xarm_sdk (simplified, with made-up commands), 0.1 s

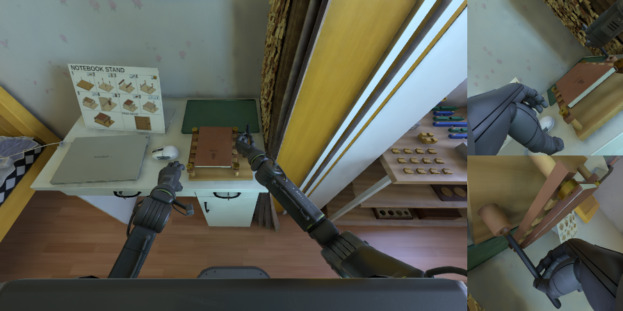R 614 -52 905, 99 -17 2, 17 96 -22, 5, tips 14 29 104, 21 49 106, 5 45 105, -9 36 47, -19 35 43. L 429 179 896, 43 0 -90, -90 0 -43, 52, tips 13 -7 105, 17 -72 105, 3 -72 105, -11 -72 102, -23 -74 92. Base. Head 0 54. Camera 125 0 1454, 58 0 -81, 0 -100 0
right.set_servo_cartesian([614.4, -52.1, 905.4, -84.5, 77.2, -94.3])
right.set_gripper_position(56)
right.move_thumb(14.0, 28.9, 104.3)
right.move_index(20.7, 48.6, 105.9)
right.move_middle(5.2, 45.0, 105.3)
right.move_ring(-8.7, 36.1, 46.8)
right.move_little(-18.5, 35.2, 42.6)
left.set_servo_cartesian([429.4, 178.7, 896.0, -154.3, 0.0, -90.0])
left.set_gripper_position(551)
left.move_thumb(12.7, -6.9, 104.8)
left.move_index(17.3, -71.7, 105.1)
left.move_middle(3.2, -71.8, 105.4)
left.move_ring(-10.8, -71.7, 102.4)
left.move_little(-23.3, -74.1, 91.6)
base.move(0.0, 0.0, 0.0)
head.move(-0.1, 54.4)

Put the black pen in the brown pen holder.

right.set_servo_cartesian([614.3, -51.9, 897.8, -82.4, 77.2, -92.3])
right.set_gripper_position(0)
right.move_thumb(14.6, 42.2, 99.8)
right.move_index(19.9, 42.1, 104.0)
right.move_middle(4.9, 38.6, 102.4)
right.move_ring(-8.8, 36.3, 46.5)
right.move_little(-18.2, 35.3, 42.7)
left.set_servo_cartesian([429.4, 178.8, 896.0, -154.3, 0.0, -90.0])
left.set_gripper_position(549)
left.move_index(17.3, -71.8, 105.1)
left.move_middle(3.2, -71.3, 105.4)
left.move_ring(-10.8, -71.8, 102.4)
head.move(-0.2, 54.4)
